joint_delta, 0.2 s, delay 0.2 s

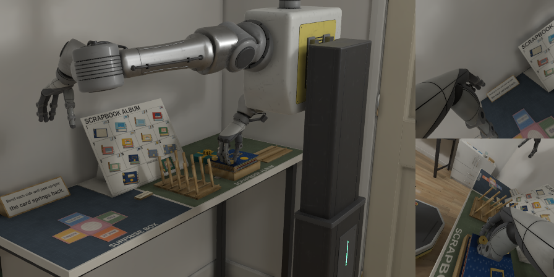R joints 26 68 -71 123 57 -32 -15, 413 -232 73, -1 -1 -100, 26 97 -1, 17, tips 16 35 134, 26 69 135, 7 68 135, -11 46 60. L joints 26 87 -36 126 51 -58 57, 574 420 338, 0 0 -100, -100 0 0, 104, tips 9 10 133, 25 -112 135, 6 -113 135, -11 -113 131. Torso joints 889. Base. Camera -759 1417 766, 59 -76 -29, -79 -62 0

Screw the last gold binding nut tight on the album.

R195300765532012270999485t500515494i499493498m500493497r500500500 L501499499499500499499500 B500500500
